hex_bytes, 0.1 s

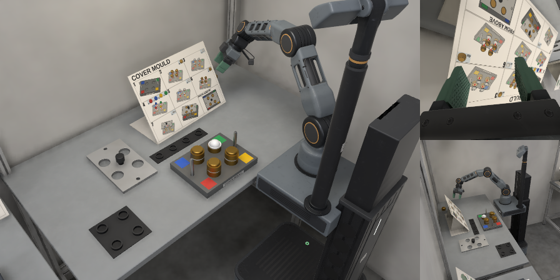R 49 881 1531, -59 80 -6, 10 0 -99, 66. Base. Camera 1967, 0 65 76, 100 -1 0

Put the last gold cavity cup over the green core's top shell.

8117227EE88A7AE8B54CE800800800
